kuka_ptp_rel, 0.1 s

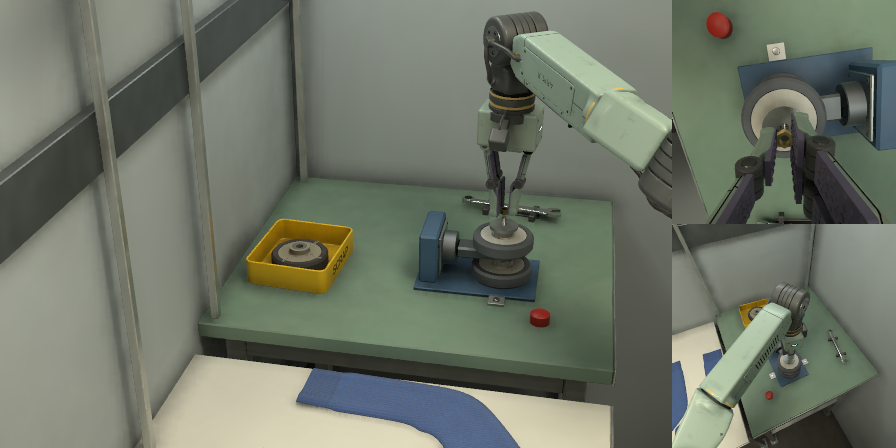R joints -42 115 78 100 64 96 -139, 683 -113 131, 0 0 -100, 97 -24 0, 11. Torso joints 605. Camera 726 1209 766, 14 -88 -45, -99 -14 -3

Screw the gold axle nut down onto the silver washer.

PTP_REL {A1 -0.12, A2 -0.27, A3 0.28, A4 0.40, A5 0.28, A6 -0.36, A7 -0.09}
GRIP(0.1)
